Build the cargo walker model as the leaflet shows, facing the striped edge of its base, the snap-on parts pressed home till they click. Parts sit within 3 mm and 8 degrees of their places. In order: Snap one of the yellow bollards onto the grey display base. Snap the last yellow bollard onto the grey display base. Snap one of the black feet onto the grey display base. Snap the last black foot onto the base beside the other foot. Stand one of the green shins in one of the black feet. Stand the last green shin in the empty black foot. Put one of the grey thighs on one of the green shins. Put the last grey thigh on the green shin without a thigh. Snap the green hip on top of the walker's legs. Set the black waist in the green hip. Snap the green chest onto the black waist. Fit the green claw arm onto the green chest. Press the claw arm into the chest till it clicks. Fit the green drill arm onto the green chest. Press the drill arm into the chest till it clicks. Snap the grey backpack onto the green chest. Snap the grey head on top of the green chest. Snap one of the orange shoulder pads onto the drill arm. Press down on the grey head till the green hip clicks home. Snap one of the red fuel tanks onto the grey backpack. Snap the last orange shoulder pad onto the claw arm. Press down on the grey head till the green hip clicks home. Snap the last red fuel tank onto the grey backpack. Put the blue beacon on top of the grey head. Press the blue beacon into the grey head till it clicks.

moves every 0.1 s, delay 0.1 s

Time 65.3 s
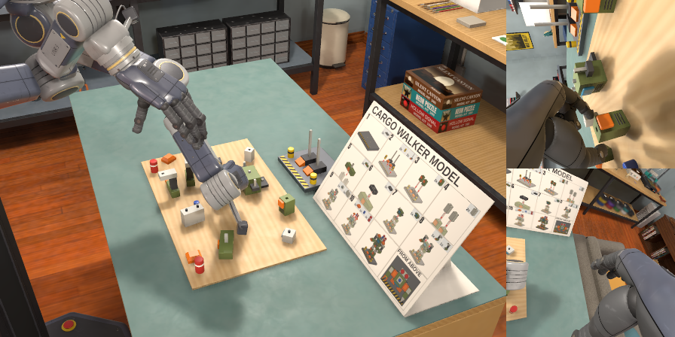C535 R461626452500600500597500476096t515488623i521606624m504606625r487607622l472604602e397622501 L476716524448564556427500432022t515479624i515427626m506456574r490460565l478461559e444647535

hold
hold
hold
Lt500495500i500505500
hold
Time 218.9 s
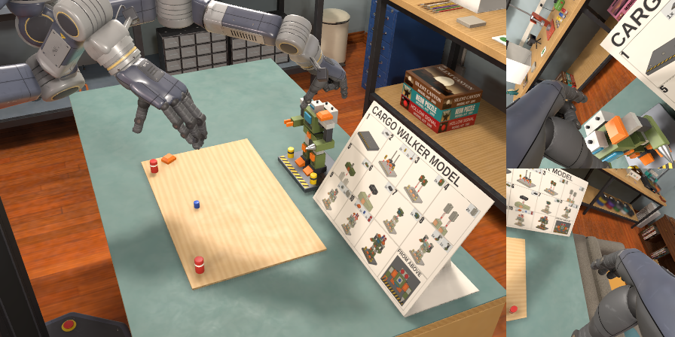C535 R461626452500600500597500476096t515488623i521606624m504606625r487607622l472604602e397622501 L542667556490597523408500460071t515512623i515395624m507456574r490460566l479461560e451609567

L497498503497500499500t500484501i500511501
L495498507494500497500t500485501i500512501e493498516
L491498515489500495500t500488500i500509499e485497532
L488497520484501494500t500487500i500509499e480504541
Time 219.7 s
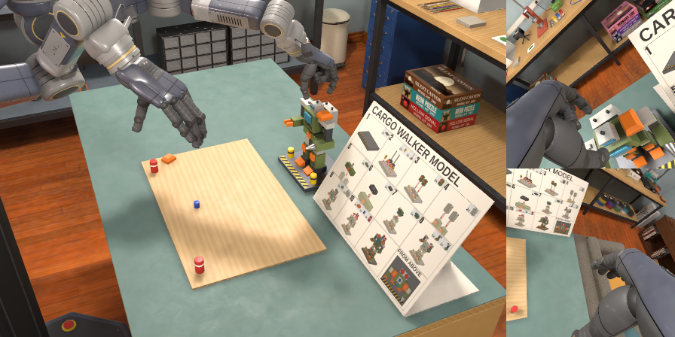C535 R461626453500600500597500476096t515488623i521606624m504606625r487607622l472604602e397622501 L538666564500600500408500460030t515484624i515421625m507456574r490460566l479461560e441610586

Li500503500
Lt500497500
Lt500497500i500505500
Lt501488498i501513498m500500498r500500498l500499498
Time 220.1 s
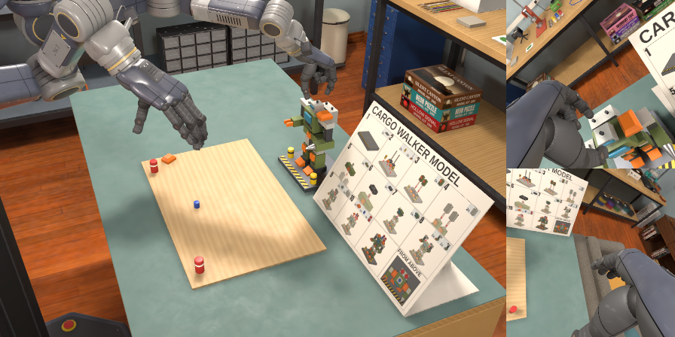C535 R461626452500600500597500476096t515488623i521606624m504606625r487607622l472604602e397622501 L538666563500600500408500461026t515482624i515426625m507456574r490460566l479461560e441610586

L498499500t500499500i500499500m499500500r500500501l500499500
L498499500m500500501r500500501
Lr500500501l500500501
hold
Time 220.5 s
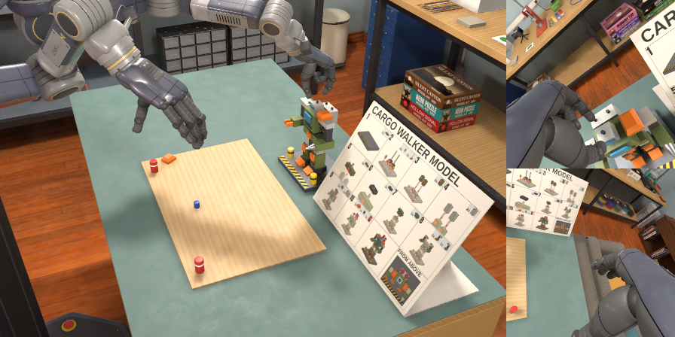C535 R461626452500600500597500476096t515488623i521606624m504606625r487607622l472604602e397622501 L538666564500600500408500461022t515479624i516427625m506456574r490460566l478460559e441610586

hold
L499500500
L499503500
L499508499
L499513498
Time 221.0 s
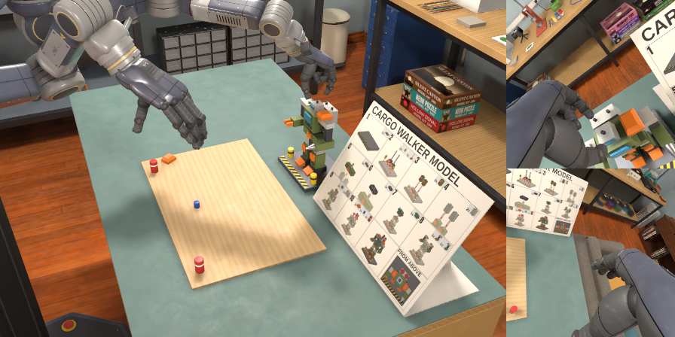C535 R461626452500600500597500476096t515488623i521606624m504606625r487607622l472604602e397622501 L538667564500600500408500461024t515480624i515426625m507456574r490460566l478461560e441611586

L499515498
L499514499
L498509499
L498504499
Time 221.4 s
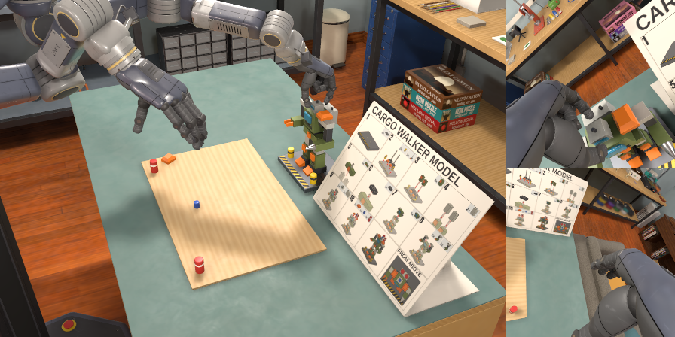C535 R461626452500600500597500476096t515488623i521606624m504606625r487607622l472604602e397622501 L539674564500600500408500461024t515480624i515426625m507456575r490460566l478461560e441614585

hold
L498499499
hold
hold
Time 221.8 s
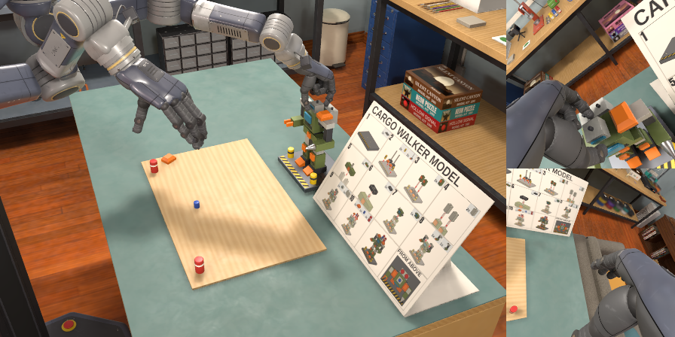C535 R461626452500600500597500476096t515488623i521606624m504606625r487607622l472604602e397622501 L538675564500600500408500461024t515480624i515426625m507456575r490460566l478461560e441615585

hold
hold
L499499499
L499499498
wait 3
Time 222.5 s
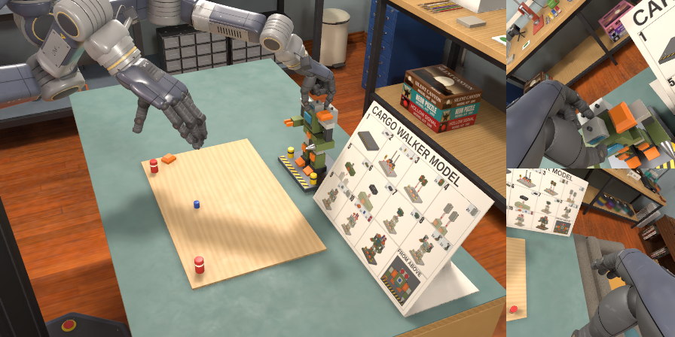C535 R461626452500600500597500476096t515488623i521606624m504606625r487607622l472604602e397622501 L539675563500600500408500461024t515480624i515426625m507456575r490460566l478461560e441615585

Lt500494500i500505500
hold
Lt500494500
Lt500495500i500505500
Lt500496500
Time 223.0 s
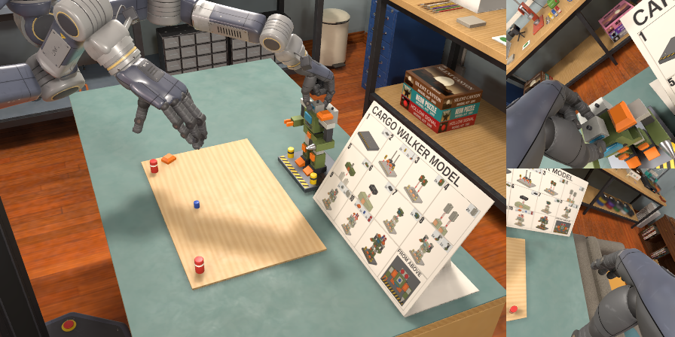C535 R461626452500600500597500476096t515488623i521606624m504606625r487607622l472604602e397622501 L539675564500600500408500461015t515474625i516431625m507456574r490460566l478461560e441615585

Lt500501500i500505500
Lt501492498i501507498m500500499r500500499
Lt502477493i503521493m500500497r500500497l501500498
Lt504463485i505532486
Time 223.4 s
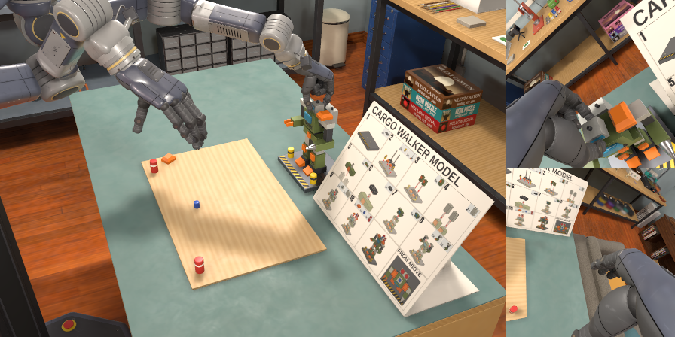C535 R461626452500600500597500476096t515488623i521606624m504606625r487607622l472604602e397622501 L539675564500600500408500461013t515473624i516434625m507456573r490460565l478461559e441615585

Lt504462482i505534483m500500497r500500497l501500497
Lt504462483i506536483m500500497r500500497
Lm500500497l501500498
L499498499i505536482m500500497r500500497l500500498
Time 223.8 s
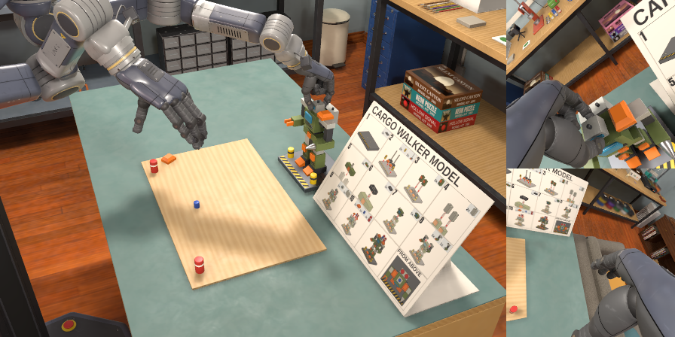C535 R461626452500600500597500476096t515488623i521606624m504606625r487607622l472604602e397622501 L539675564500600500408500460011t515471624i516434625m507456569r490460562l479460556e441615585

Lm500500497l500500498
hold
Li506536483m500500497r500499497l500499498
hold
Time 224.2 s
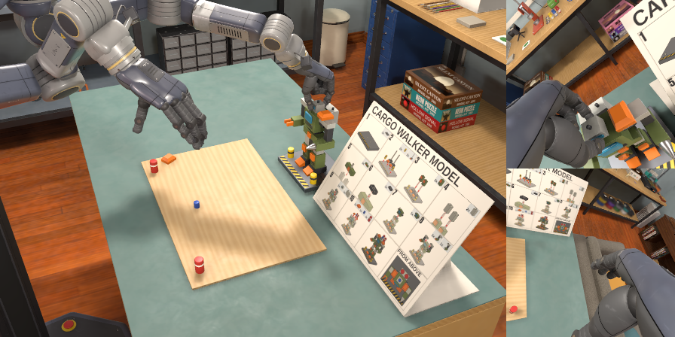C535 R461626452500600500597500476096t515488623i521606624m504606625r487607622l472604602e397622501 L539675564500600500408500461011t515471624i516434625m507456566r490460559l479460554e441615585

Lm500500497l500499498
hold
L498500499m500499498r500499499l500499498
L498503499
L498505500
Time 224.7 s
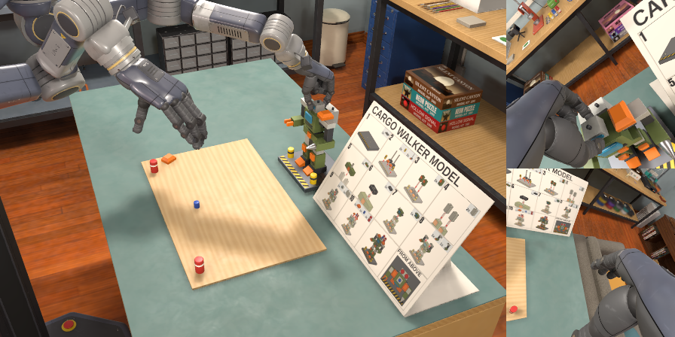C535 R461626452500600500597500476096t515488623i521606624m504606625r487607622l472604602e397622501 L539675563500600500408500461011t515471624i516434625m507455563r490459557l478459551e441615585

L498508500r499499499
L499511500
L499513499
L498515499
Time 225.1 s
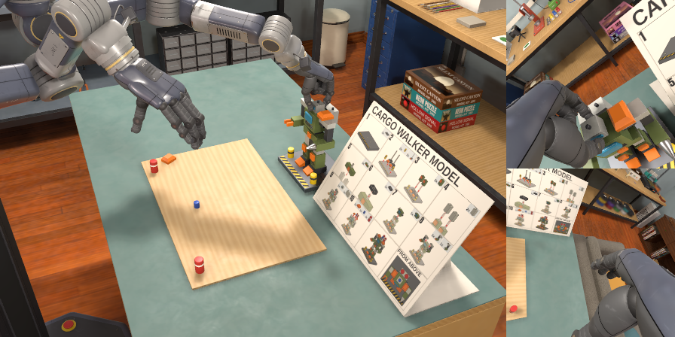C535 R460626452500600500597500476096t515488623i521606624m504606625r487607622l472604602e397622501 L539676563501600500408501461012t515472624i516435625m507455563r490458556l478458551e441616585

L499515500
L499515500
hold
hold
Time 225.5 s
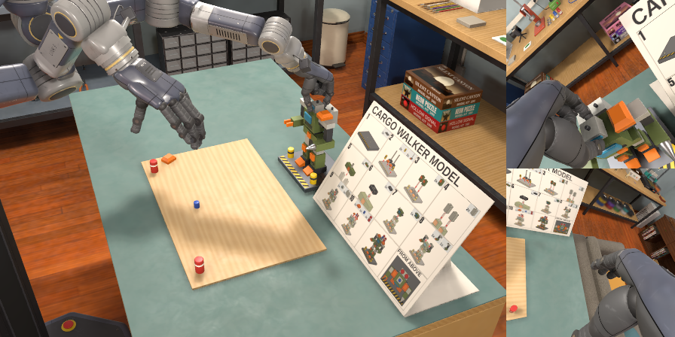C535 R460626452500600500597500476096t515488623i521606624m504606625r487607622l472604602e397622501 L539676563502600500408502460012t514473624i516436624m507455563r490458556l478458551e442616584

hold
L497509500500500501500t502479494i503518494
L496505499500500500500t501500500i500501500
L496504499t500502500i500499500
L496503499t500502500i500497500
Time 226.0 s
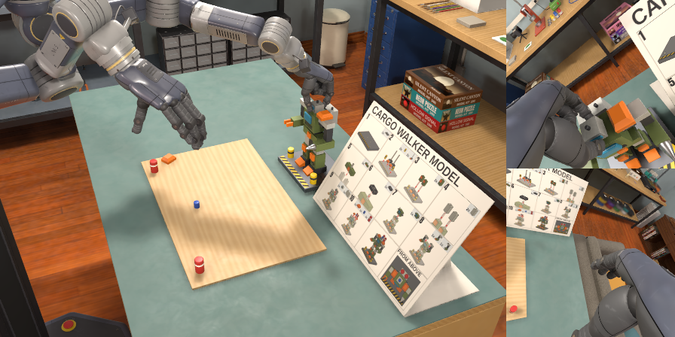C535 R461626452500600500597500476096t515488623i521606624m504606625r487607622l472604602e397622501 L539676563502600500408502460014t514474625i516435624m507455563r490458556l478458551e441616586

L496499498t500503499i500496500
L496493498t500508500i500491501m500501503r500501502l500501501
L495481499500501500500i500491501m500501507r501503503l501502505
L491472500500504500500t501504500m500502507r500501506l500501504
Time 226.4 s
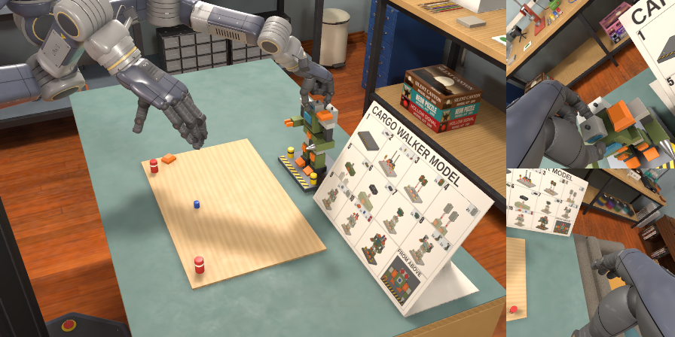C535 R461626452500600500597500476096t515488623i521606624m504606625r487607622l472604602e397622501 L538674563502600500408502461022t514480624i515428625m507456564r490458557l478459551e440614587

L480477499499510500500t501500500i500499500m500501507r500501504l501502504e484490520
L468489498498516500500m499500505r500500503l501501504e474497529
L457505500497522500500t500499500r500500502l501501504e464508535
L450518500496527500500r500500502e457518535
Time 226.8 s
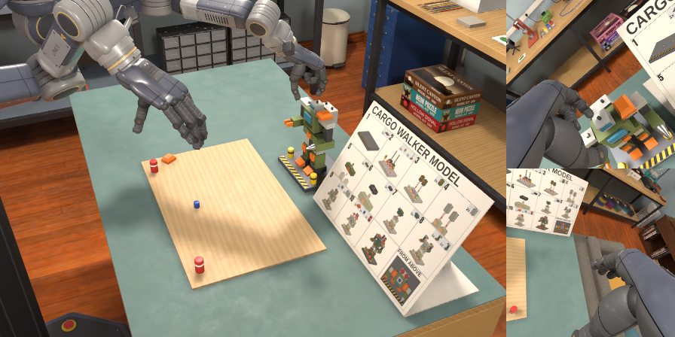C535 R461626452500600500597500476096t515488623i521606624m504606625r487607622l472604602e397622501 L528667563502600498402502479025t515481624i516425625m506457573r490460562l479461557e429613599

L447524499496529500500m500500501r500500502e453523531
L446524498496529501500r500500502l500500501e454524524
L446524498496529502500r500500502e456526517
L447524498496529502500e459527511
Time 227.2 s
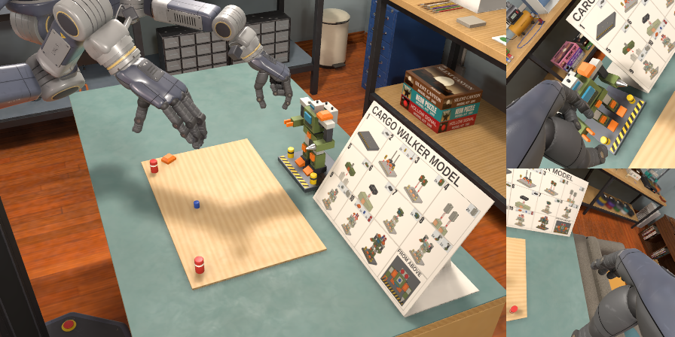C535 R461626452500600500597500476096t515488623i521606624m504606625r487607622l472604602e397622501 L505677563499600492402501522025t515481624i516425625m506457574r490460565l479461559e408623611

L447524498496529502500e462528506
L447524498496529502500e466527502
L447524498497530502500e471523499
L447524497497530503500e476520497
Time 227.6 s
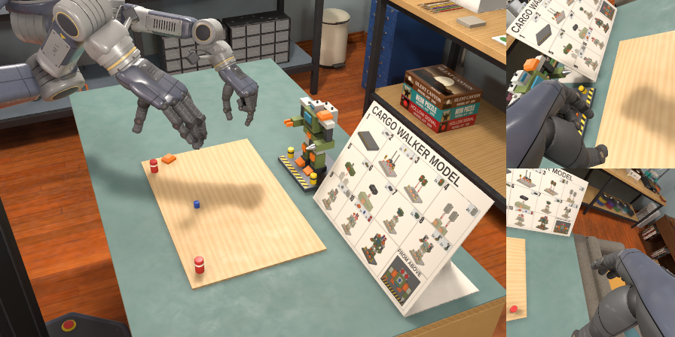C535 R461626452500600500597500476096t515488623i521606624m504606625r487607622l472604602e397622501 L482688563493599489421501561025t515481624i516425625m506457574r490460566l479461560e392634612

L447524497497529504500e481517496
L447525498498529504500e484512497
L447525498499530504500e488508498
L446524497499530504500e491506498
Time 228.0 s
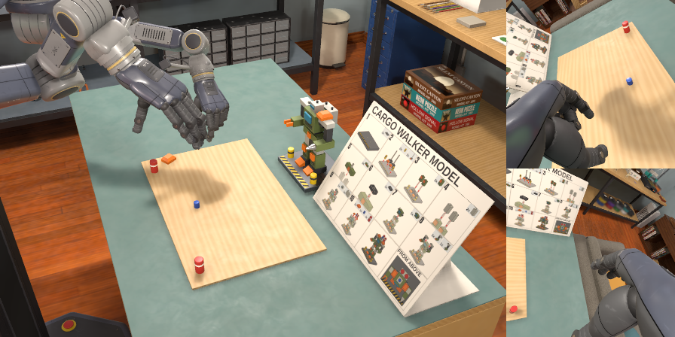C535 R461626452500600500597500476096t515488623i521606624m504606625r487607622l472604602e397622501 L458698562484598492455500589025t515481624i516425625m506457574r490460566l479461560e383640611

L446524497499529504500e492504498
L448524497499528505500e495502499
L454521498500525504500e498501499
L463516498500521503500
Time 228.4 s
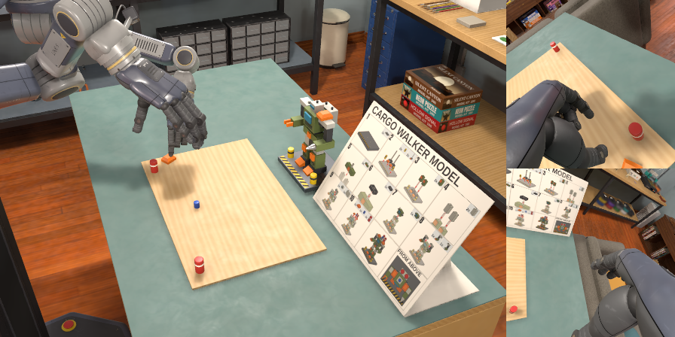C535 R461626452500600500597500476096t515488623i521606624m504606625r487607622l472604602e397622501 L435709562477597499497500600025t515481624i516425625m506457574r490460566l479461560e380641611

L476510498500513502500
L487505499501506501500
hold
hold
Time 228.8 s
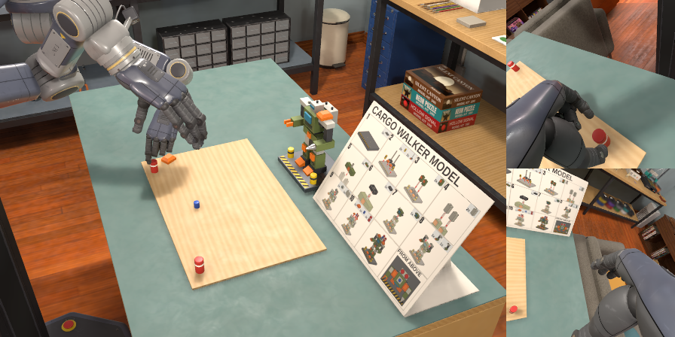C535 R461626452500600500597500476096t515488623i521606624m504606625r487607622l472604602e397622501 L427713561475597504514500599025t515481624i516425625m506457574r490460566l479461560e379641610

L499500499500500501500
hold
hold
hold
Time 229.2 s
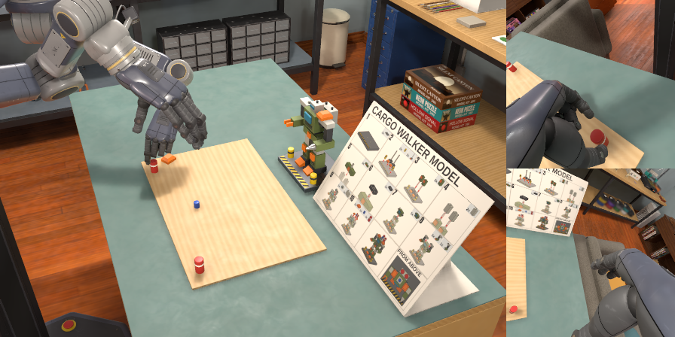C535 R461626452500600500597500476096t515488623i521606624m504606625r487607622l472604602e397622501 L427713562474596504514500599025t515481624i516425625m506457574r490460566l479461560e379641610

hold
hold
L499500500
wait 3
L500505499t500499500
L502511499t500494499i500505499m500500499r500500499l500500499
L501513499t500497500i500503500m500500501r500500501l501500500
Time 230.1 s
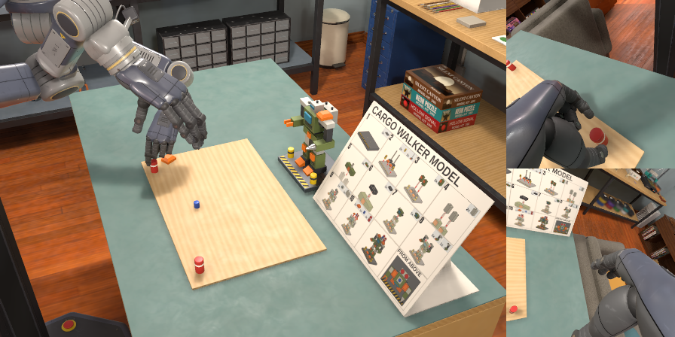C535 R461626452500600500597500476096t515488623i521606624m504606625r487607622l472604602e397622501 L427716561474596504514500599023t515480624i516426625m506457574r490460565l479461559e380642610

L499511499t500497500m500499500r500500501
L499506499t500493499i500506499m500500498r500499499l500499499
Lt500499500i500501500m500499500r500499500l500499500
Lt500495499i500506499m500500499r500500499l500500499
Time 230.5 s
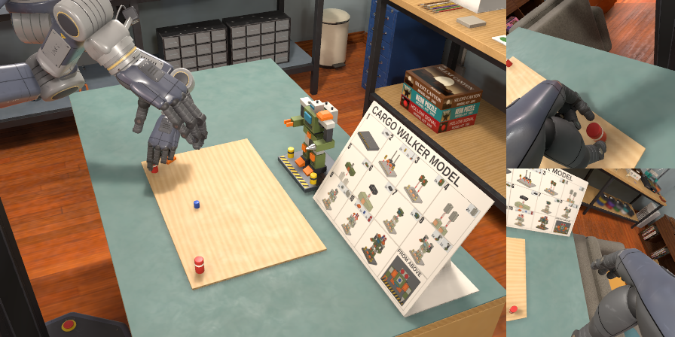C535 R461626452500600500597500476096t515488623i521606624m504606625r487607622l472604602e397622501 L427719561474596504514500599015t515474624i516431625m506456573r490459565l479460559e381644609

Lt500504501i499498501m500500502r500500501l500500501
Lt500499501i499501501
Lt500498501i500502501r500500501l500500501
Lt500496500i500505500
Lt500495500i500506500
Lt500495500i500506500
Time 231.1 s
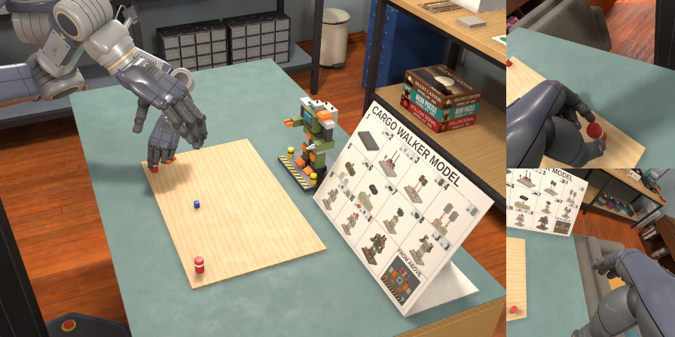C535 R461626452500600500597500476096t515488623i521606624m504606625r487607622l472604602e397622501 L427719561474596504514500599012t515472624i515434626m506457574r490460566l479461560e381644609

Li501506500
Lt500499499i500503499
Lt500494498i501507498m500500499r500500499l500500499
Lt501488496i502512496m500500497r500500497l501500497
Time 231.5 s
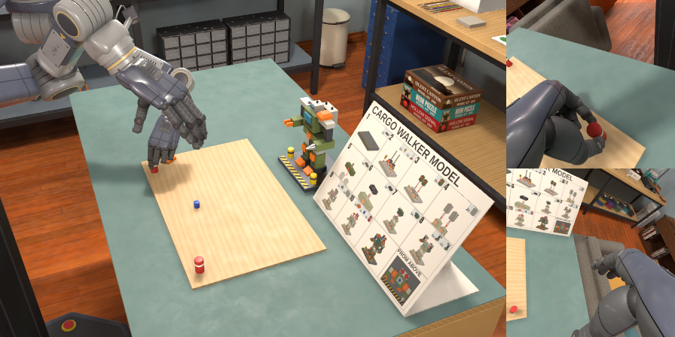C535 R461626452500600500597500476096t515488623i521606624m504606625r487607622l472604602e397622501 L427719561474596504514500599008t515470625i515437626m506457574r490460566l479461560e381644609

Lt501485495i502514495
Lt502486496m500500497r500500497
L499494499t502486496m500500497r500500497l501500498
L501488499500499499500m500500497l500500498
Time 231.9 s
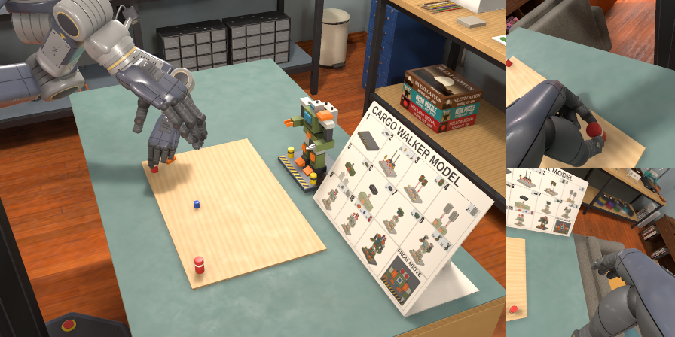C535 R461626452500600500597500476096t515488623i521606624m504606625r487607622l472604602e397622501 L427719561474596504514500599007t515469624i515439625m506456571r490460563l479461557e381644609

L508483500500494499500m500500497r500500497l500500498
L517480500500489500500m500500497r500500497l500500498e503493504
L530477501500481500500e506493504
L542474502500473500500m500500497r500499497l500499498e507496502
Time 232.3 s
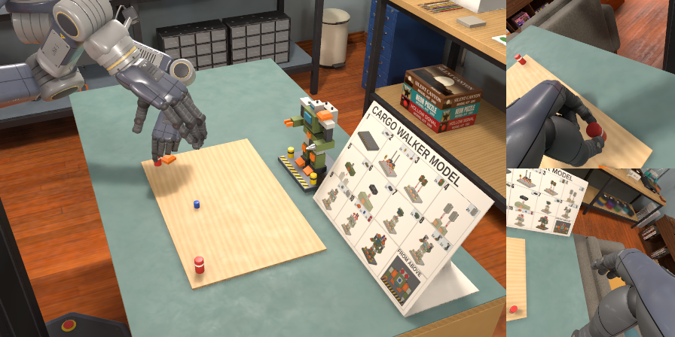C535 R461626452500600500597500476096t515488623i521606624m504606625r487607622l472604602e397622501 L433711562474597501501500600007t515469624i515439625m506456567r490460559l479461554e381641611

L547472502500469500500e508496501
L548471502500468500500m500500497l500499498e509494502
L549470502500468500500e510494502
L549470501500468499500m500499498r499499499l500499499e512491503
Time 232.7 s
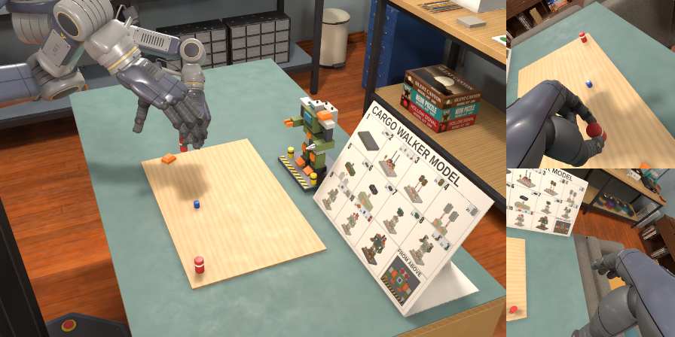C535 R461626452500600500597500476096t515488623i521606624m504606625r487607622l472604602e397622501 L455698562476596489455499589007t515469624i515439625m506456564r490459557l479459552e386638611

L549470501500467499500e515488503
L549470501500467499500e517485503
L549471501500467499500r500498499e520480503
L549471501500467499500e523475503
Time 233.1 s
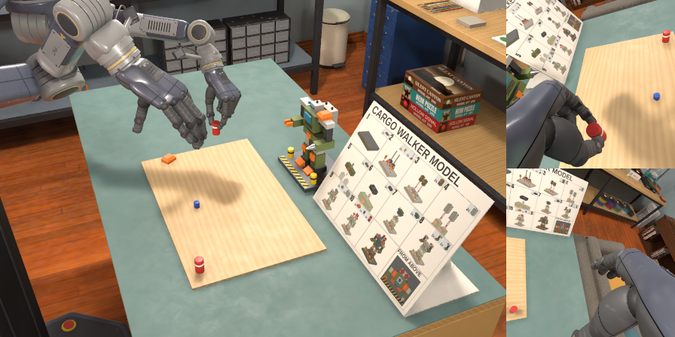C535 R461626452500600500597500476096t515488623i521606624m504606625r487607622l472604602e397622501 L478685563485596478418500557007t515469624i515439625m506455563r490458556l478459551e393631613

L549470501500468499500
L548470501500468500500
L549470501501467500500
L549470500501467499500e539466488
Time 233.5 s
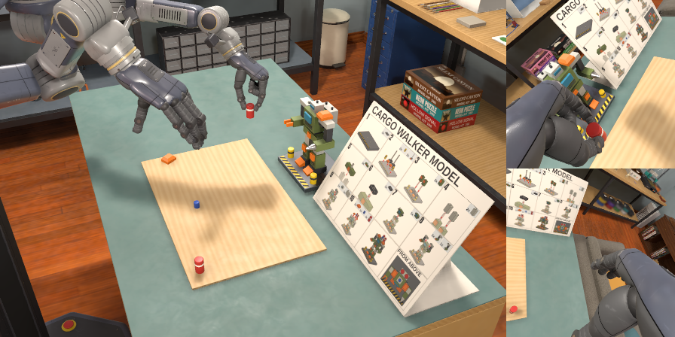C535 R461626452500600500597500476096t515488623i521606624m504606625r487607622l472604602e397622501 L501672564496596473401499511007t515469624i515439625m506455563r490457556l478459551e407618612

L549470500501467499500e542467482
L549470500501467499500e546471474
L549471500501467499500e547475467
L549472501501467499500e547480460
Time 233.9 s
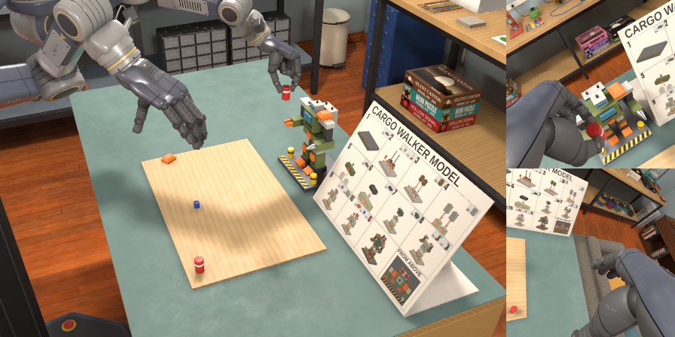C535 R461626452500600500597500476096t515488623i521606624m504606625r487607622l472604602e397622501 L524659564510596475408499462007t515469624i515439625m506455563r490457556l478459551e426605601

L547480501501469500500e546488453
L542491500501471500500e543495448
L531507500502478500500
L518522500502486500500
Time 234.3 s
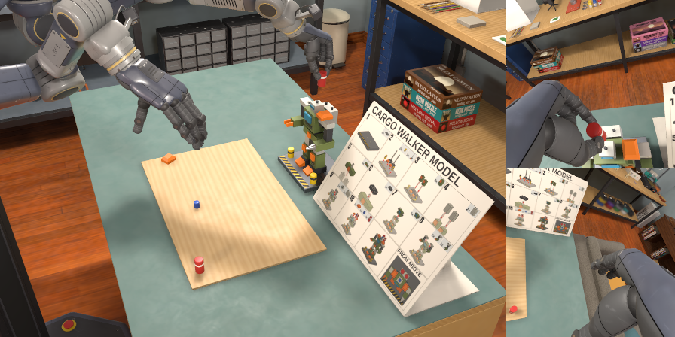C535 R461626452500600500597500476096t515488623i521606624m504606625r487607622l472604602e397622501 L545653564520596481434499425007t515469624i515439625m506455563r490457556l478459551e444602581

L507530501501493499500
L500530501501498499500
L498521501
L498510499
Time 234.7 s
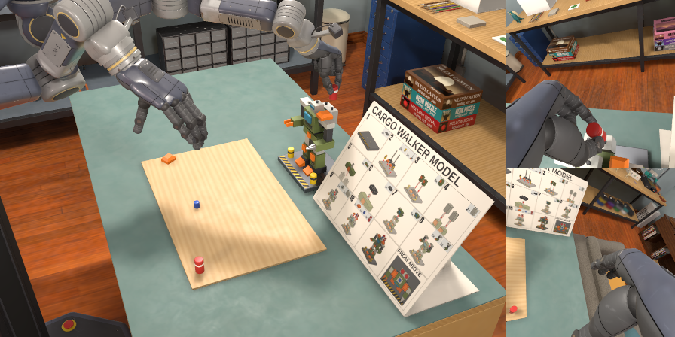C535 R461626452500600500597500476096t515488623i521606624m504606625r487607622l472604602e397622501 L548666564521596484441499420007t515469624i515439625m506455563r490457556l478459551e446609577

L498503498
hold
hold
hold
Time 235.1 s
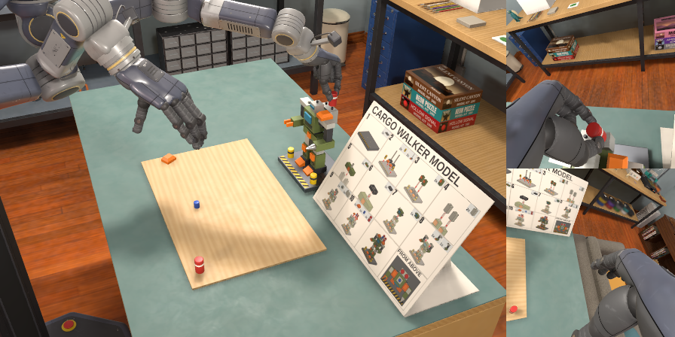C535 R461626452500600500597500476096t515488623i521606624m504606625r487607622l472604602e397622501 L548667564521596484440500420007t515469624i515439625m506455563r490457556l478459551e446609577

hold
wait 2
L498498499
hold
hold
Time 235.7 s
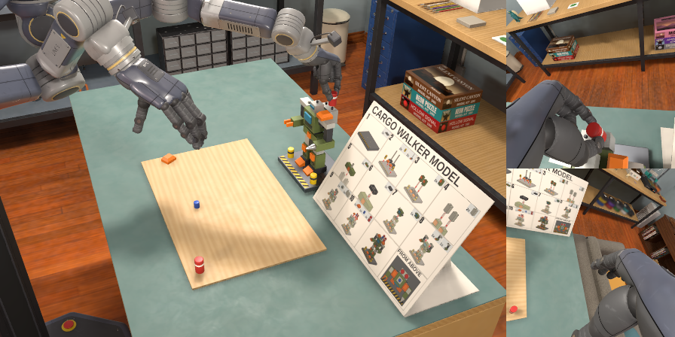C535 R461626452500600500597500476096t515488623i521606624m504606625r487607622l472604602e397622501 L548667564521596484440500420007t515469624i515439625m506455563r490457556l478459551e446609577

hold
L498501499
L499503499501500500500
L499503499
L498502499
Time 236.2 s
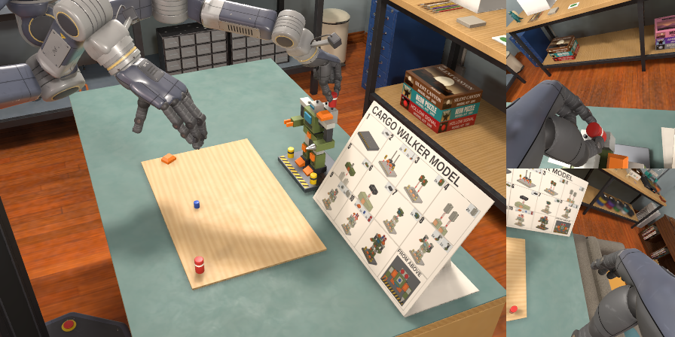C535 R461626452500600500597500476096t515488623i521606624m504606625r487607622l472604602e397622501 L549668564521597485440500420007t515469624i515439625m506455563r490457556l478459551e447610577

L498502499
L498503499t503485496i502513496
L498502499
L498501499
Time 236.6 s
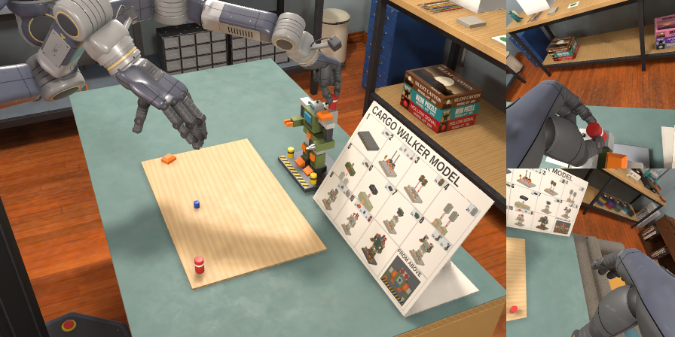C535 R461626452500600500597500476096t515488623i521606624m504606625r487607622l472604602e397622501 L548670564521597485440500420007t516469624i515438625m506455563r490457556l478459551e447611577

hold
hold
hold
L498501500t503477492i504523491m500500501r500501501
L497505500t504465484i507534483
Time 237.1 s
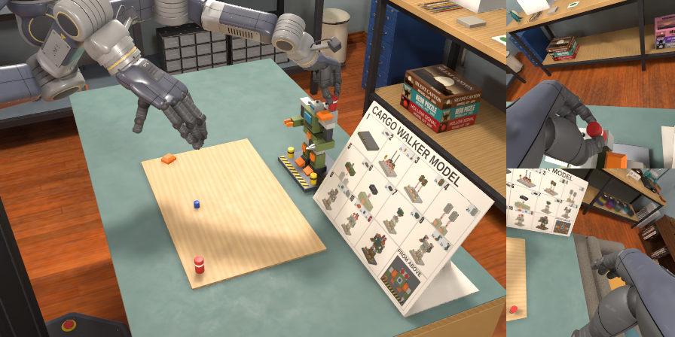C535 R461626452500600500597500476096t515488623i521606624m504606625r487607622l472604602e397622501 L548670564521597485440500420007t516468624i515438625m506455563r490457556l478459551e447611577

L497507501t505464482i508536481
L497508501t504463482r500499500
L497509501t504464482m500500499
L497510500i508536480r500499499
